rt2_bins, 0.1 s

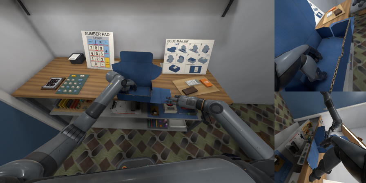R 446 -301 925, 68 5 -73, 18 96 23, 96, tips 17 -13 122, 29 106 123, 6 107 124, -13 40 67. L 604 -8 879, -3 -5 -100, -61 80 -2, 46, tips 17 -15 124, 26 -78 125, 6 -78 125, -13 -40 67. Base. Head -6 49. Camera 122 -8 1434, 65 -6 -76, -10 -100 0

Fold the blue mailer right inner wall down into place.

0 123 123 112 121 110 129 0 128 128 128 128 128 128 128 128 128 128 128 128 128 128 128 128 128 128 105 128 128 128 128 128 128 128 128 128 128 128 128 128 128 128 128 128
